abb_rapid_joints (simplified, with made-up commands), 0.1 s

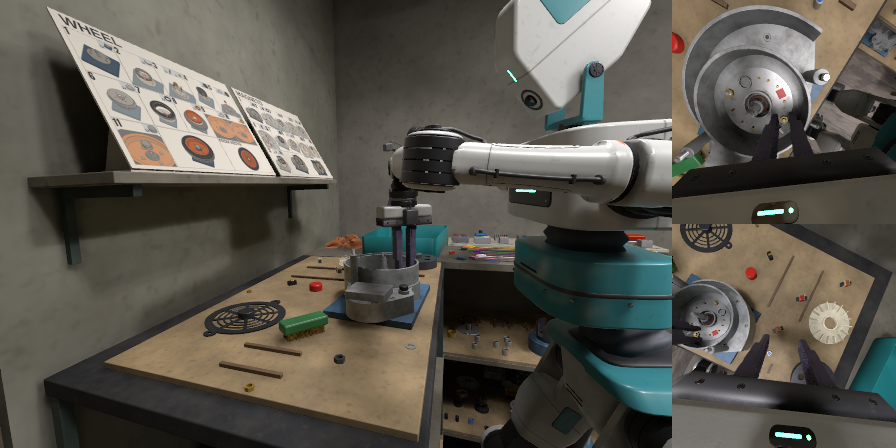R joints 125 75 -98 121 -82 90 -142, 428 -321 1063, 37 5 -93, 14 -99 0, 54. L joints 97 -1 -89 86 -83 92 -157, 389 -83 939, 0 0 -100, -91 -42 0, 19. Torso joints 327. Base. Camera 413 709 1153, 18 -98 -11, -98 -18 -3
T_ROB_R: MoveAbsJ [125.2,75.1,-98.0,121.3,-82.4,90.5,-141.6], v10, fine, tool0;
T_ROB_R: g_MoveTo 54.3;
T_ROB_L: MoveAbsJ [96.6,-1.2,-88.8,86.2,-83.2,91.6,-157.4], v10, fine, tool0;
T_ROB_L: g_MoveTo 19.0;
Set_torso [327.2];
Set_base [0.0,0.0,0.0];

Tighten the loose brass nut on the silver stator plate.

T_ROB_L: MoveAbsJ [97.2,-1.0,-89.2,86.4,-82.6,91.2,-139.1], v30, fine, tool0;
